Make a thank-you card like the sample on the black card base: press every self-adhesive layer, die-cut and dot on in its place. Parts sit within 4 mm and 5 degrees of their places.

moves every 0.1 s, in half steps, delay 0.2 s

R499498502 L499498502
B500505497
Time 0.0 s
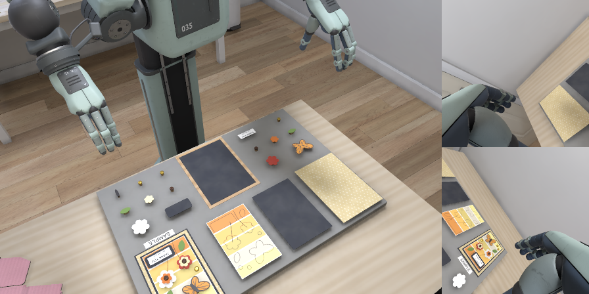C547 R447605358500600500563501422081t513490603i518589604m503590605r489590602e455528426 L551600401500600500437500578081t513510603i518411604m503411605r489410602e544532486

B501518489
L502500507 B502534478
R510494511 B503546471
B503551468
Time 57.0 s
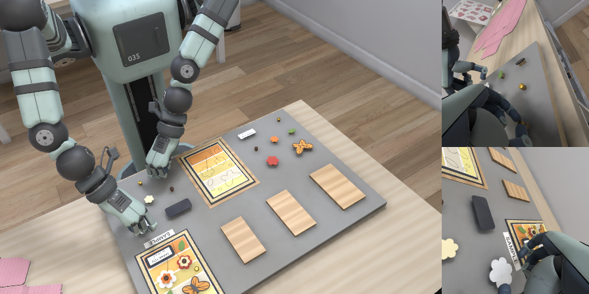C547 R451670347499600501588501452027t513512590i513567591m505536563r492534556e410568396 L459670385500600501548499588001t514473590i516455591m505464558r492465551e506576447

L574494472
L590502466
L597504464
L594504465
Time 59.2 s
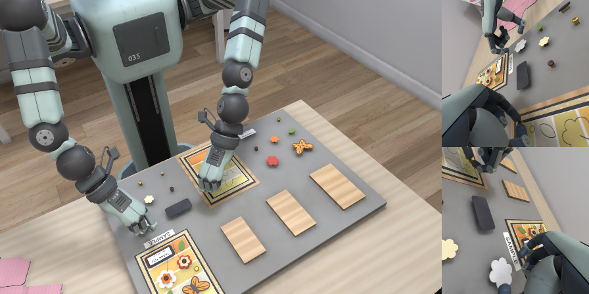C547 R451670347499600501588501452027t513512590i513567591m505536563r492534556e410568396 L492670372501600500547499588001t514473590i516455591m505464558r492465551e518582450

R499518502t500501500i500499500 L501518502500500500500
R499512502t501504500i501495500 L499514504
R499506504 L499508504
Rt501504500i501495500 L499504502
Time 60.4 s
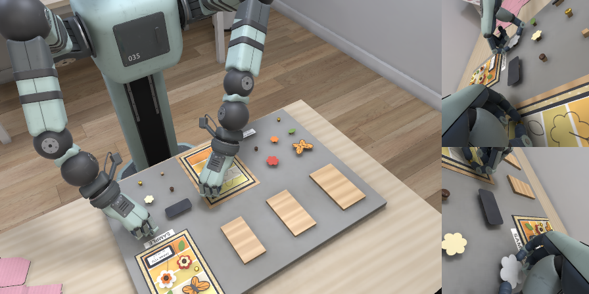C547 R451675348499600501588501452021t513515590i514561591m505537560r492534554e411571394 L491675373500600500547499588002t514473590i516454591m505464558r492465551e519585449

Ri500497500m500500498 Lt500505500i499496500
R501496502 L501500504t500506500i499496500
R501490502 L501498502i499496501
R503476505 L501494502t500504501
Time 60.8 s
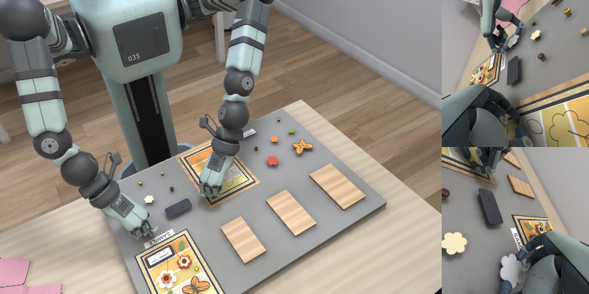C547 R451674348499600501588501452021t513515591i514561591m505537558r492535551e411570394 L492675373500600501547499588005t514475590i516452590m505464558r492465551e519585449

R508466510t501503499i501497499 L501486502t500501501i499496501m500500505r500501505
R522468527 L503472505500494500500t501496501e506490510
R538480545 L510462509500488500500i500499500
R554492562 L528468518500482500500t500500499i500501500r500500501
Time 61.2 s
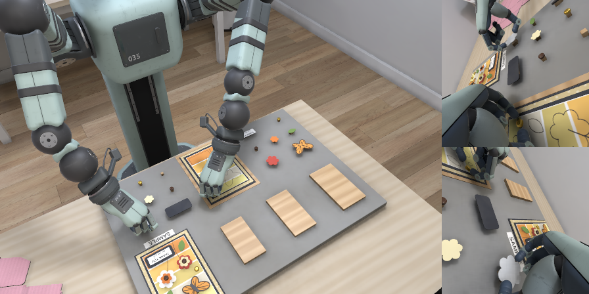C547 R452670349499600501588501452019t513516591i514559591m505537558r492535551e412566398 L492674373501600501547499588011t514479590i515447591m505464560r492466553e520583450

R563498573 L549480527500480500500t500500499i501503499m500500499r500500499
R568502578498498499500 L570492539500474500500t499503500i500499500m500500499r500500499
R569502581 L587498548500470500500t499506501i499493500m500499500
R569502581 L592502551500468500500t499508501i498488500m500500501r500500501
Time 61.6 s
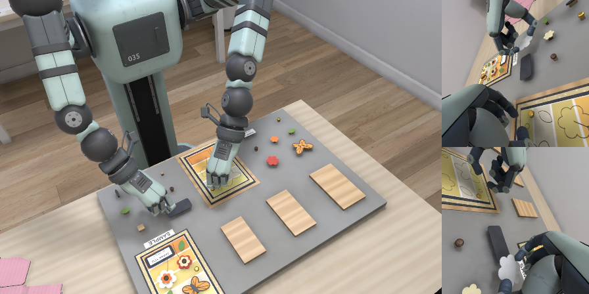C547 R464668362499600501588501452019t514517591i514560592m505537558r492535551e421563406 L499668377500600501535499594009t515477590i515448591m505464562r492466555e524579457

R568502578e538498535 L592504551500468500500t499507501
R565502575e521500520 L587504548500468500500t499504500
R557502567e507502504 L577502543500472500500
R542502551e503506497 L559502534500478500500t500500499
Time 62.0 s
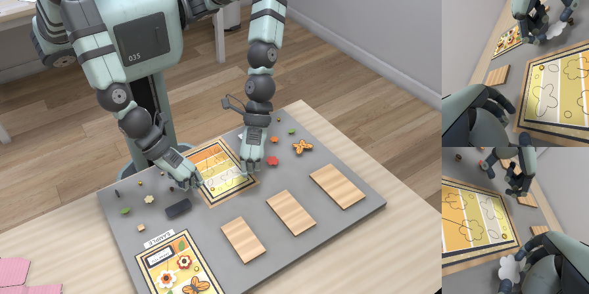C547 R478669378499600501588501453019t514517591i514560592m505537558r492535551e429562414 L519669388500600501512499599022t513485591i514437591m505464562r492466556e533577468

R528500534e505506497 L539500523501484498500
R512498518e506504500 L518498511
Re504502499
hold
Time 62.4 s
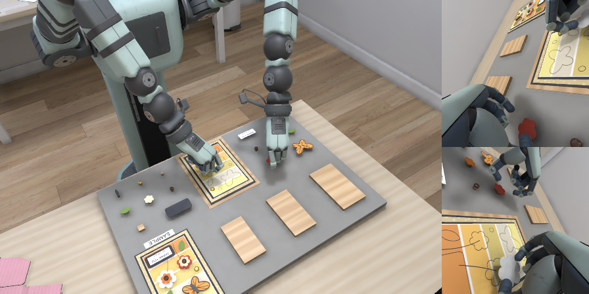C547 R487670388499600501588501453019t514517591i514560592m505537558r492535551e429562415 L530669394500600501497499600023t513485590i513436591m505464562r492466556e536576473

R498500499
hold
hold
hold
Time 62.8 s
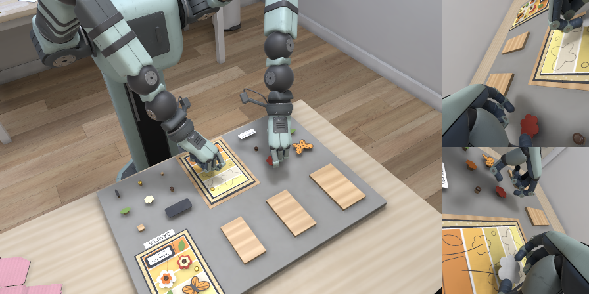C547 R487670388499600501588501453019t514517591i514560592m505537558r492535551e430562415 L530669394500600501497499600023t513485590i513436591m505464562r492466556e536576473

hold
L496498499
hold
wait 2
R496510501500496500500 L498510501
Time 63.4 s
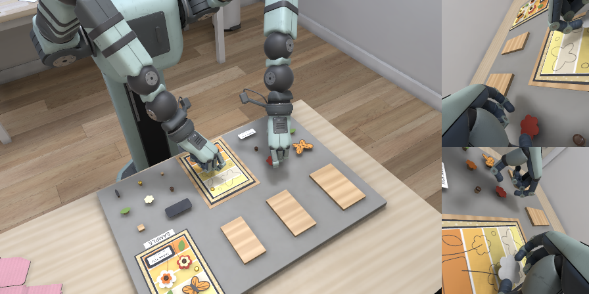C547 R487670388499600501588501453019t514517591i514560592m505537558r492535551e430562415 L530669394500600501497499600023t513485590i513436591m505464562r492466556e536576473

R493522502500492500500 L498520501
R494524500 L498522501
R496520499 L500518500t500499500i500501500
R498512501 L499510502t501496500i501505500
R497508503 L498504501
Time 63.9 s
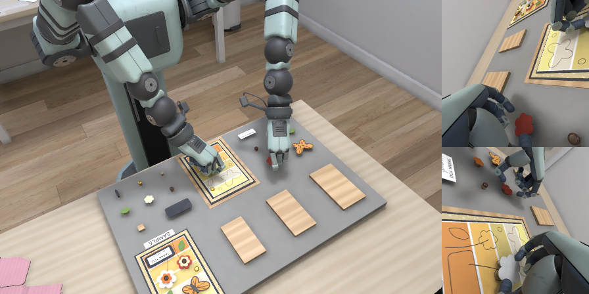C547 R486674388499600501590501456019t514517591i514560592m505537558r492535551e431565412 L530673394500600501497499600023t513485590i513436591m505464562r492466556e537579471

R498504501 L498502501i500505500
R498506501 Lt499502500i500504500
R498506501502498501500 L498500499i500504500
R498508501t500501500i500497500 Li501505500
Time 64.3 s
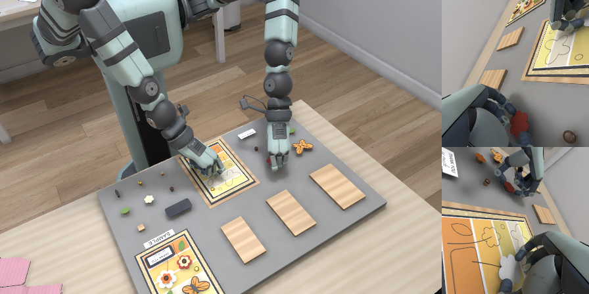C547 R486675388499600500590501456019t514517590i514560591m505537558r492535551e431566412 L530675394500600501497499600017t514482590i514442591m505464562r492466556e537579471

Ri500499500 Lt500498500i500501500m500500499r500500499
Rt500499500i500500501 Li500501499m500500498r500500498
Ri500501500 Lt501496499i500502499m500500497r500500497
Rt500498500 Lm500500497
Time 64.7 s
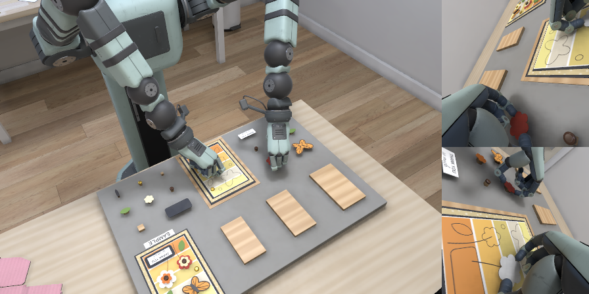C547 R486675388499600501590501457019t514517590i514560591m505537558r492535551e431566411 L530675394500600501497499600018t513483591i514444592m505464562r492466555e537579471

Ri500502500 Lr500500498
Rt499496501i500504501 Lt500499500m500500498r500499498
Rt500492502i499510501m500500501r500500501
Rt498491502i498512501m500500503r500499503
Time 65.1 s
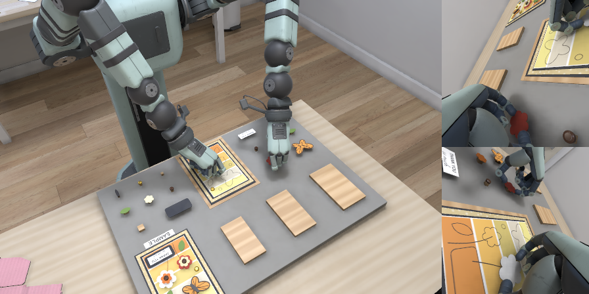C547 R486676388499600501590501457020t514516589i514561590m505537558r492535551e431566411 L530674394500600501497499600015t514481590i514444591m505464559r492466552e537579471

Rt499491502i498511501m500500504
Rt499491501i498507500r500499503
Ri499501500m500500502
Ri500497500r500500501
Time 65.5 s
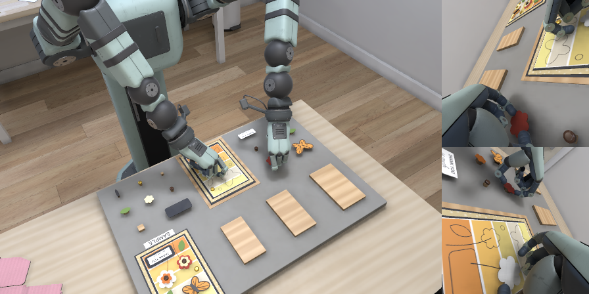C547 R487675388499600501590501457031t512511592i513573591m505536561r492534554e431566411 L530674394500600501497499600016t514481590i514444591m505464558r492465551e537579471

Rt500494500i501496500
hold
R491508504
Ri500499500
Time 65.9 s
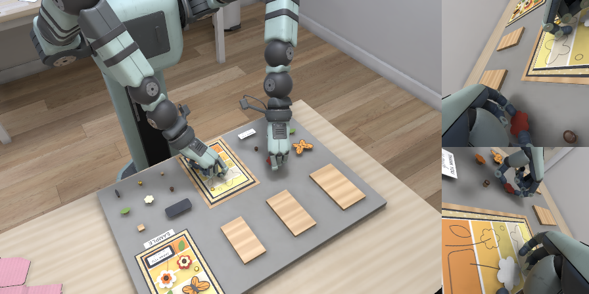C547 R487675388499600501590501457034t512507592i513571591m505536562r492534555e431566411 L530674394500600501497499600015t514481590i514444591m505464558r492465551e537579471

L498498499
R493508502t501497499 L498492499
L494478500
R493504502t501498499 L489466501t500498500i500502500
